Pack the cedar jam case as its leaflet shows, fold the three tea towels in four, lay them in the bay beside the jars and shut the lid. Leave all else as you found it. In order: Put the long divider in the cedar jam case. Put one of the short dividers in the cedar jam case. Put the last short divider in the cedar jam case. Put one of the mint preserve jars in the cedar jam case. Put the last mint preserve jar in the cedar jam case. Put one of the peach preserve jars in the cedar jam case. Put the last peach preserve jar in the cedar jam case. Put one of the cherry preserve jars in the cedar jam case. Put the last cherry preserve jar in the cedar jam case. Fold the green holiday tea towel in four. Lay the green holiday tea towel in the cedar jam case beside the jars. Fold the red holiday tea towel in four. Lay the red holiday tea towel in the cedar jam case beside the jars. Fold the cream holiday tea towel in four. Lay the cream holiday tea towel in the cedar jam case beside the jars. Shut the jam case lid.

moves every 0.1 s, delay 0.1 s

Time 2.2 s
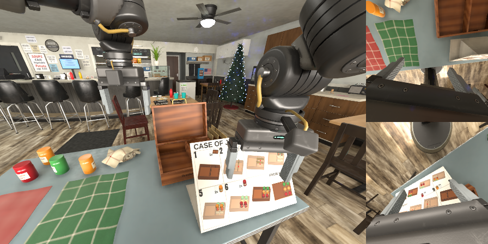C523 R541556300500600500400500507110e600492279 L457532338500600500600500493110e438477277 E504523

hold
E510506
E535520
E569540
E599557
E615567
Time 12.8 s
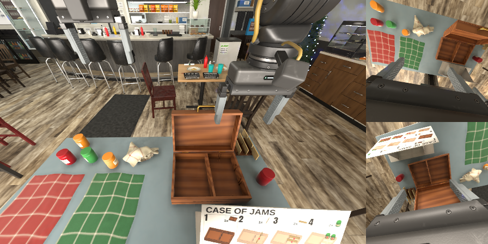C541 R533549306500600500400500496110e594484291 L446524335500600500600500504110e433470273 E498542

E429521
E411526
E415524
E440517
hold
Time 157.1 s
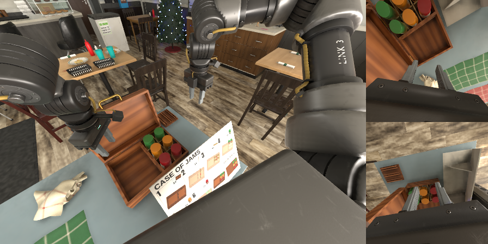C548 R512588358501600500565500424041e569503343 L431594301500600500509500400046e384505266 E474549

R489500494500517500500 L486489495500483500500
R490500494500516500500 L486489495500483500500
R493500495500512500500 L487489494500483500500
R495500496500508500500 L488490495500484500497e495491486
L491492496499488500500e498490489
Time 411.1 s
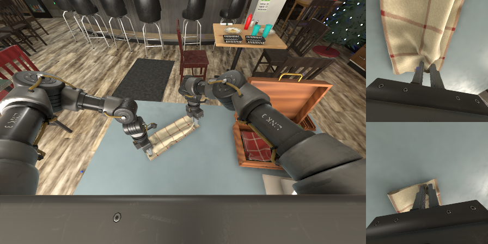C554 R519663362512598484559480422009e539565326 L453663313512598485559480422017e393561319 E500554

R502499498 L502499497
R502499498500500500520 L502499497500500500505
R501499498 L502500497
R501499498500500500523 L502500498500500500503
R501499498 L502499498
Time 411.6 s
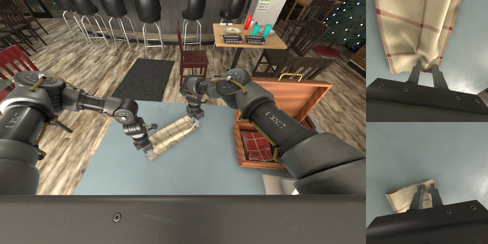C554 R519662361512598484559480422032e541564327 L454663312512598485559480422032e394562319 E500554

R501499498500500500503 L501499499500500500503
R501497499 L501497499
R501494500 L500494500
R500489500501500501500 L500489501500500501500
R499485500501500501505 L499485501501500501505e503484503
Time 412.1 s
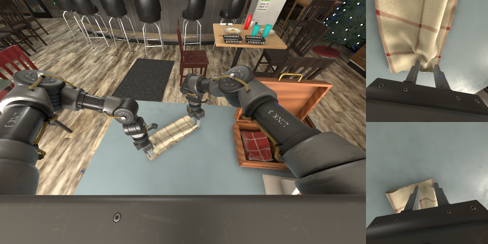C554 R520660361512598484559481422035e544561328 L454660312512598485560481422035e394560319 E500554

R499482502501500501500 L499482501e501482502
R499481501501500501500 L499481501502500501500e500484501
R497478502502500502500 L499479503502500502500
R495476501503500502500 L500476504503500502500
R495474501503500502500 L501474506503500503500
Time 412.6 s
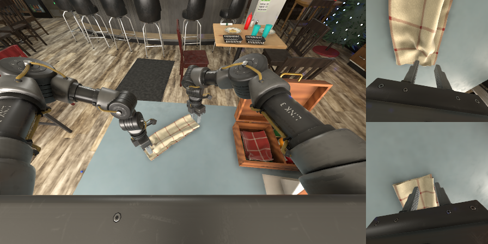C554 R518649361509599488560485421040e550552330 L454649313510599488560485421040e394550320 E500554

R495474501503500502500 L501474506503500503503
R495478501503500502500 L501479505502500502500
R496485500502500502500 L500485503502500501500
R497492500 L499492502501500501500
L500497501
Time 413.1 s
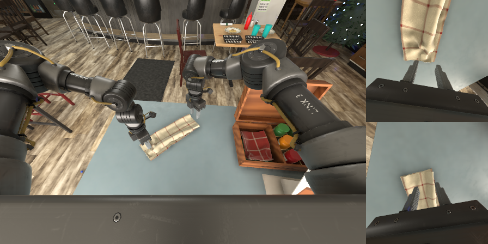C554 R516640362506600492560490421040e554545330 L454640315506600492560490421043e396543321 E500554

hold
hold
hold
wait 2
R500500498500502500500 L500500501500502500500
R499500497501504500500 L500500503500505500500
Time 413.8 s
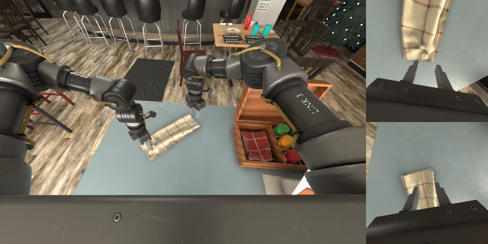C554 R516640361506599492559490420040e554545330 L454640315506599492559490420043e396542321 E500554

R498501494502508500500 L500500507501508499500
R497501491502512500500 L500500510501511499500
R497501488502515501500 L500501513501515499500
R496500487503517501500 L501501514501517499500
R497501486503518501500e512500501 L501501514502518499500e504497501
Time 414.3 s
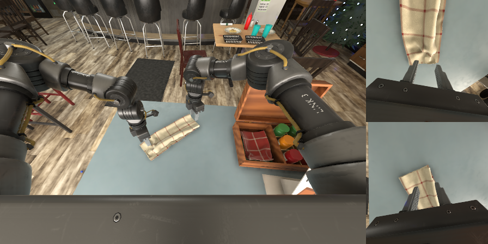C554 R514640356504600495538494408040e559547331 L454640321506599492538490408043e397542321 E500554

R496501486503518501500e509497499 L500501514502518499500e506494502
R496500486502518501500e507496499 L500501515502518499500e505496502
R495500486502518501500e508499500 L500500515501518499500e504498502
R496501486502518502500e508502500 L500501515501518499500e502500501
R495502486502518502500 L500501515502518499500e503499501
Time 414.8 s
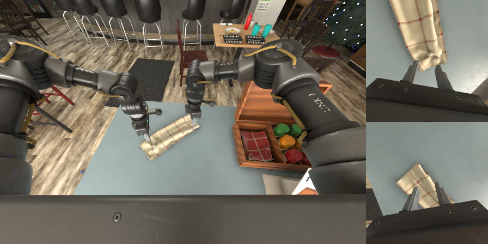C554 R512641350501600499510499401040e564546331 L454641328505600493510492401043e399541322 E500554

R495502486502518502500 L502502514502517499500e505499502
R492503487502518502500 L504502515501518499500e510497504
R489505488502518502500 L507505515501518499500
R486507488502518502500 L509507515502518499500
R484509488501517502500 L512509515502517499500
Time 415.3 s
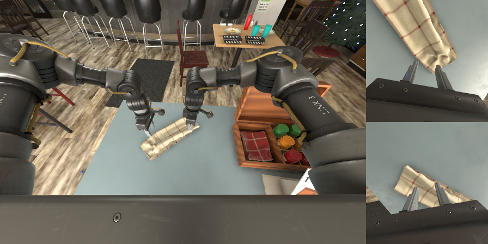C554 R507644343497600504475503403040e564551331 L457644336505600494475495403043e404542324 E500554

R482509489501518502500 L513509516501518499500
R482510489501518503500 L514510515501518499500
R482510490502518503500 L515510515502518499500
R482511489502518503500 L515510515502518499500
R481510489502518503500 L515510516502518499500
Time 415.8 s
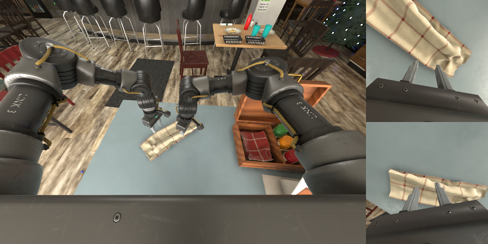C554 R499649338494600507448503414040e559558330 L464649344505600494448497414043e414545327 E500554

R481510489501517503500 L514510516501518499500
R482509490501517503500 L514509515501517499500
R484509491501516503500 L513509514502516499500
R486508492501514503500 L511508511502513499500
R490506494500510503500 L508505508501510499500
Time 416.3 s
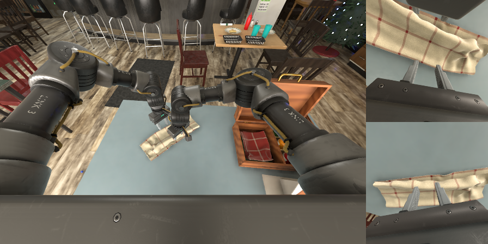C554 R490653333492599511426501433040e553565329 L470654351505600495426500433043e424548329 E500554

R493503496500506502500 L505503505500506500500
L503501503500503500500
R499500499
hold
L499500500
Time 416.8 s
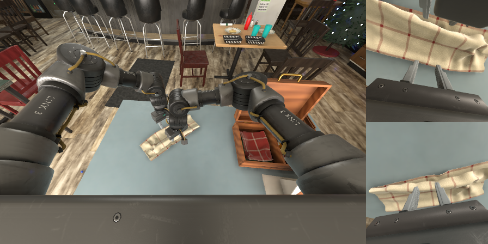C554 R488654332491599511422500437040e552567328 L472654353505600494422500437043e427548329 E500554

hold
R500500500
hold
R500502500 L500501500
R500504500 L500503500
R500507500 L500507500
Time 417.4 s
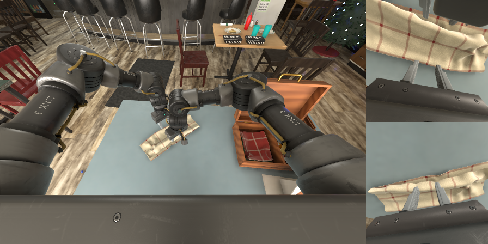C554 R488655332491599511422500437040e552567328 L472655353505600494422500437043e427549329 E500554

R499509501 L500510500
R499512501 L500513499
R500514500 L500514499
R500513500 L500513500
R500511500e496505499 L501511500
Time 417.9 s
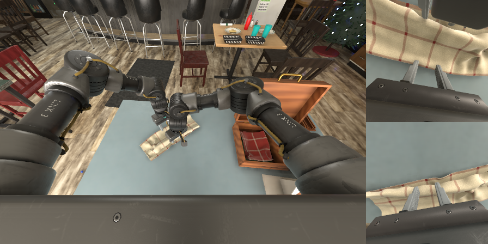C554 R488661332491599511422500437040e551571327 L471661353505600494422500437043e428554329 E500554

R499509500 L501509500
R499506500 L500506500500500500497
hold
hold
L500499500500500500508
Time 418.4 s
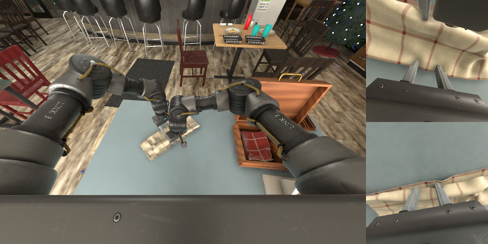C554 R488663332491599511422500437040e550572327 L472663353505600494422500437043e428555329 E500554

hold
hold
L500500500
hold
hold
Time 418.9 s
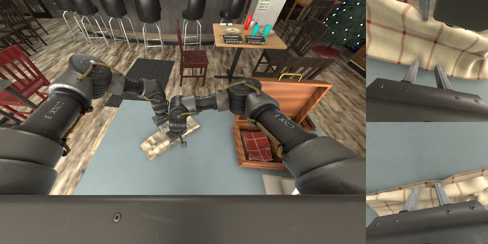C554 R488663332491599511422500437040e550572327 L472663353505600494422500437041e428555329 E500554

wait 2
R500501500 L500501500
R500502501 L500503500
R500503501 L500504500
R500504500 L500503499
R500504500 L500503499
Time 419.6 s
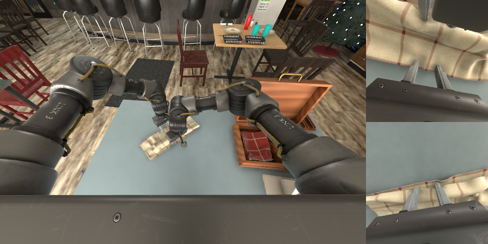C554 R488664333491599511423500437040e550573327 L472664353505600494422500437041e428556329 E500554

R500504500
L500504500
R500504500500501500496 L500504500500500500494
hold
L500503500
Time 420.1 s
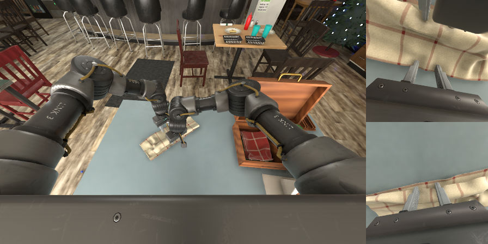C554 R488664333491599512422500437037e550573327 L471664353504600495422500437041e429556329 E500554

R500503500
R500503500499500500494 L500503500500500500495
hold
R500503501500500500494 L500504500500500499495
L500503500
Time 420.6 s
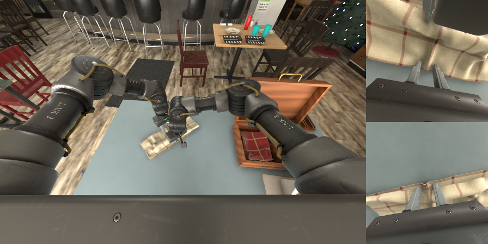C554 R487664333491599512422500437025e550573327 L472664353504600495422500437026e429556329 E500554

R500504500500500500496 L500503500500500500494
hold
R501503501500500500494 L500504500500500500495
hold
R500504501500500500495 L499503500500500499494
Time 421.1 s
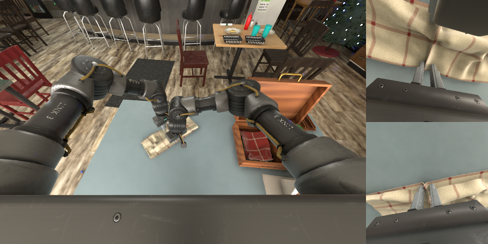C554 R487664333491599512422500437012e550573327 L472664353504600495422500437011e429556329 E500554

hold
R500503500499500500494 L500504501499500500495
R500504500499500500494 L500504501499500500495
L500504500500500500500
hold
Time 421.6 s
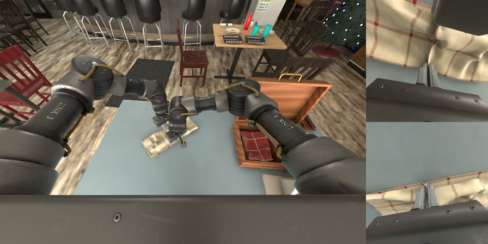C554 R487664333491599511422500437007e550573327 L472664353504600495422500437004e429556329 E500554

L499503500
hold
R501503501
L500504500
hold
hold
R500504500 L500503500
hold
hold
L499504500
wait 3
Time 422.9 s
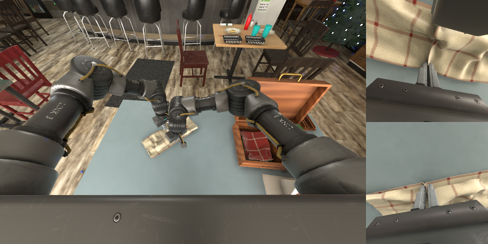C554 R487664333491599511422500437007e550573327 L472664353505600495422500437004e428556329 E500554

hold
R501503501
L500503500
hold
R500504500
L499504500
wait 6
R501503500 L500503500
hold
R500504501 L500504500
hold
hold
L499503500
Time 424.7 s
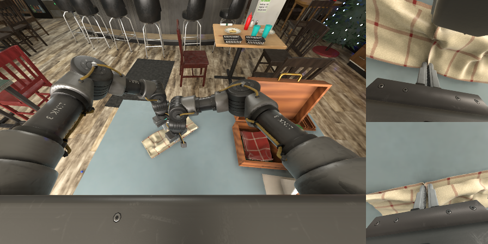C554 R487664333491599511422500437007e550573327 L472664353505600495422500437004e428556329 E500554

hold
L500504500
R501503500
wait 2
R500504501
hold
L499503500
hold
L500504500
R501503500
hold
R500504501
hold
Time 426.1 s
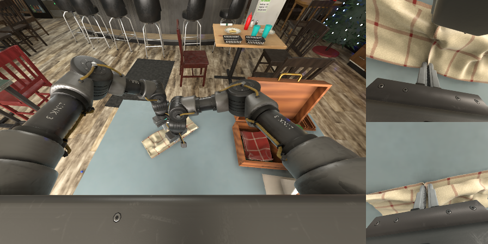C554 R487664333491599511422500437007e550573327 L472664353504600495422500437004e428556329 E500554

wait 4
R501503500
hold
hold
R500502500 L500501500
R501499500 L500499500
R501496500 L500495500
R501492500 L500491499
R501488499 L501487499
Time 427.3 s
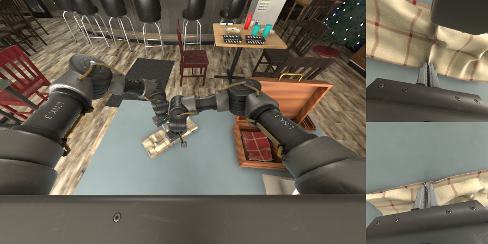C554 R488662332491599511422500437006e551572327 L472662352504600495422500437003e428555329 E500554

R501487498 L501486499
R501486499 L501486499
R500485499 L500485499
R500482500 L501482499
R501481499 L501481499
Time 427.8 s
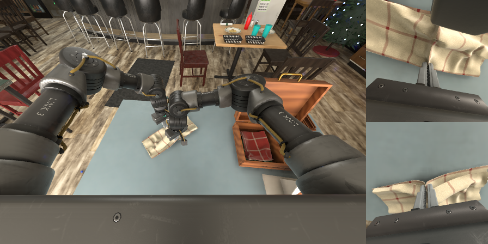C554 R488654332491599511422500437006e552567328 L472654352505600495422500437003e426549329 E500554

R501480499e499480503 L501481499
R501482498e497475503 L501482499
R501486499e497480502 L501486499
R500492499e499490501 L500491499
R500496500 L500496500
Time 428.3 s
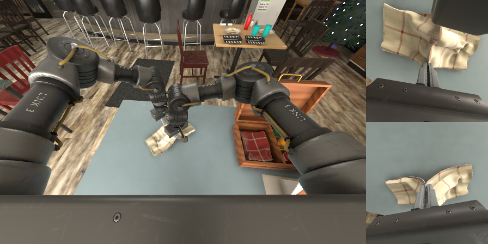C554 R488647332491599511422500437006e551559330 L472647352505600495422500437003e425544329 E500554

hold
hold
hold
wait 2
R501498500 L500498500
R501495500 L501495500
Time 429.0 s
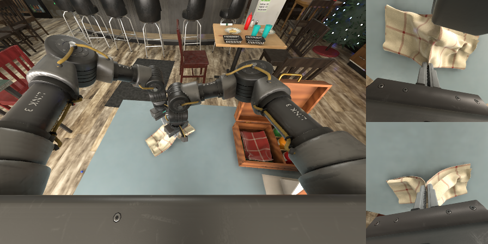C554 R489647332491599511422500437006e551558329 L472647352505600495422500437003e425544329 E500554

R501491500 L501490499
R501487499 L501486499
R500482498e499481501 L500481499
R500478499e499471501 L501478499
R501475499e500472500 L501475499
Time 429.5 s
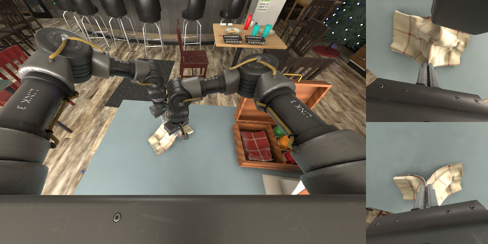C554 R489639331491599511422500437006e552550330 L473639351505600495422500437003e424538328 E500554

R502474499e503478500 L501474499
R502474498e502478499 L501474499
R501474499e501473498 L502474499
R501474498e499469496 L502474499
R502473499500499500500e501472496 L502474499
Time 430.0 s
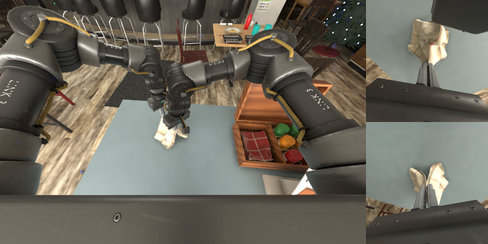C554 R490624331491599512422500437006e553536329 L474624351505600495422501437003e422528326 E500554

R504475500500497500500e507477497 L502475498500498500500
R507476501500496500500 L505475498500496500500
R511477502500494500500 L508477498499493500500
R515477504500492500500 L509477498499491500500e505485496
R518478505500489500500 L510478498500489500500
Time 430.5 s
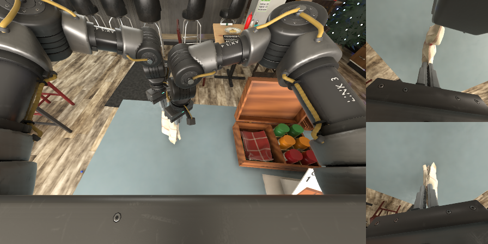C554 R494613332490599511428500431006e559526328 L476613350505600495428500430003e423521324 E500554

R520479505500487500500 L512479498500488500500
R520479506500487500500 L513480497500487500500
R520480507500486500500 L513480498500486500500
R520483508500486500500 L513483497500486500500
R519486507500487500500 L512486497500487500500
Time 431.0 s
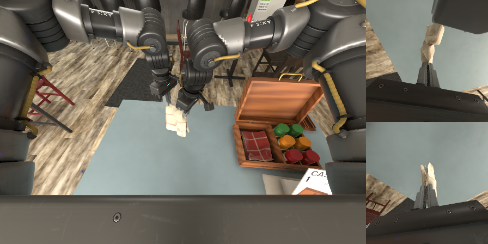C554 R504603335487599508446500416007e572520326 L482603349506600497446500416003e426516323 E500554

R518488508500487500500 L512488498500487500500
R517491509500486500500 L512491499500486500500
R517494510500486500500 L512494498499486500500
R517496510500486500500 L512496498500487500500
R516496510500487500500 L512496498500487500500
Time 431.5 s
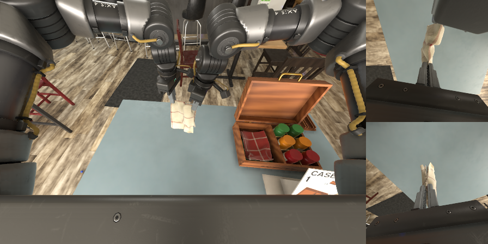C554 R513599340485599505468500405007e582518324 L489598348507600498467500405003e430515323 E500554

R516496509500487499500 L512496498500486500500e511493498
R515496510500487499500 L512496498500486500500e513489496
R515496509500486500500 L512496498500487500500e512492497
R515497510500486500500 L513497498500487500500
R515497510500487500500 L514496498500487500500
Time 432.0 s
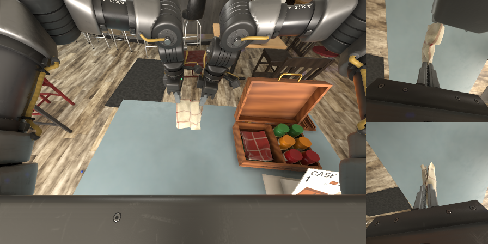C554 R521597345485599501492500400007e587517322 L495597347507600500491500400003e436512322 E500554

R514497511501487500500e507494495 L514496498500486500500
R514496510501487500500 L513496498500486500500
R514495509500486500500 L514496497500486500500
R513496509500486500500 L514496497500487500500e514495497
R513496510500487500500 L515497498500487500500e516491495
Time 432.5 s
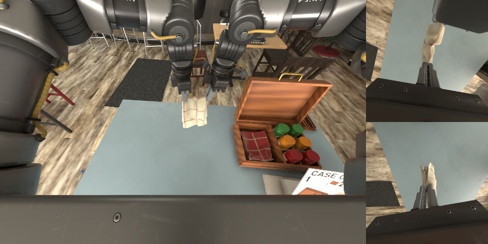C554 R528595350485599497516500401007e590514320 L502595346507600501515500401003e442512321 E500554

R513496510500487500500 L515496499500487500500e515493495
R512496510500487500500 L515496498500487500500
R511497509501487500500 L514496498500487500500
R509497508501489500500 L512497499500489500500
R507498506500492500500 L510498499500491500500
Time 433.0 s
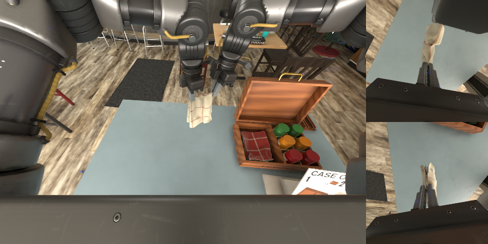C554 R534593355486599494539500408007e591512319 L510593346506600502538500408003e450511320 E500554

R505498504500495500500 L507499499500494500500
R503499502500496500500 L505499499
L502499500501498499500
hold
L499500500500500500500
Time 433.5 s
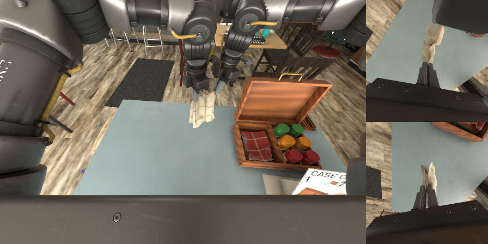C554 R535593356486599493543500410007e590512319 L512592346506600504543500410003e451511320 E500554

hold
hold
hold
hold
hold
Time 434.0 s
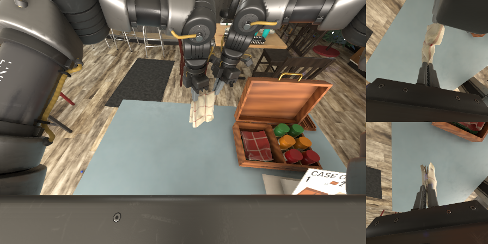C554 R535593356486599494543500410007e590512319 L512593345506600503542500409003e452511319 E500554

hold
hold
hold
hold
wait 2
B500500492
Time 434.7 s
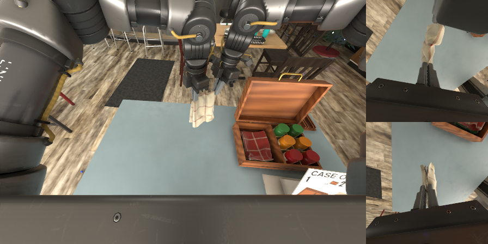C554 R535593356486599494543500410007e590512319 L512593345506600503542500409003e452511319 E500554

B500500480
R502499500 L502499499 B500500465
B500500453
R504500499 B500500442
L502500499 B500500434
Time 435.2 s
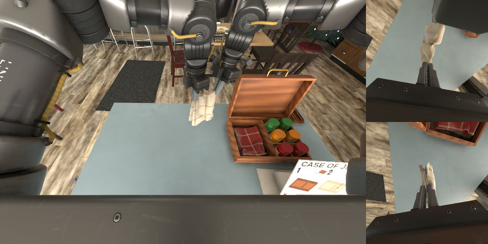C554 R535593356486599494543500410007e593511317 L512592345506600503542500409003e454511320 E500554

B500500429
B500500426
B500500424
B500500427
B500500433
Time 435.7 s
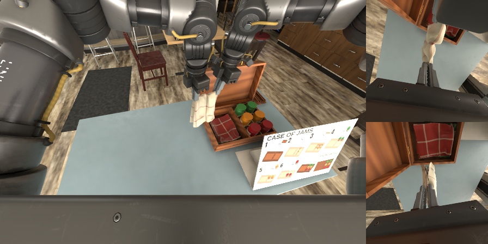C554 R536593356486599494543500410007e593512316 L512592345506600503543500409003e455511320 E500554

B500500440
B500500450
B500500461
B500500474
R498500500 L498500500 B500500488
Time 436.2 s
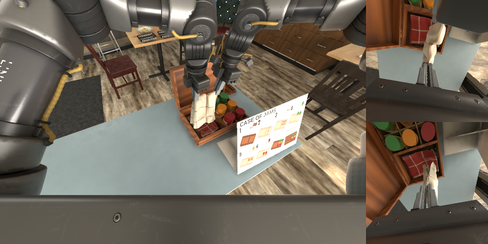C554 R535593356486599494543500410007e591512318 L512592345506600503543500409003e452511320 E500554

R497500501 L497500501
hold
hold
hold
hold
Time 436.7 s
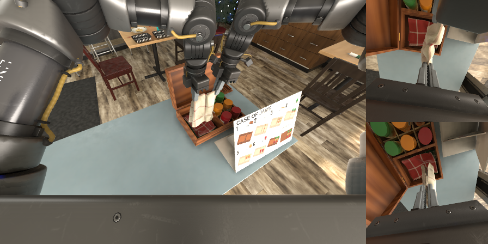C554 R535593356486599494543500410007e591512319 L512592345506600503543500409003e452511319 E500554

hold
hold
hold
hold
hold
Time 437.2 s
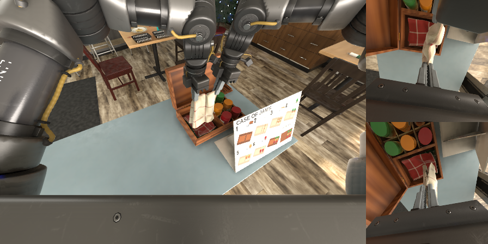C554 R535593356486599494543500410007e590512319 L512592345506600503543500409003e452511319 E500554

hold
hold
hold
hold
hold
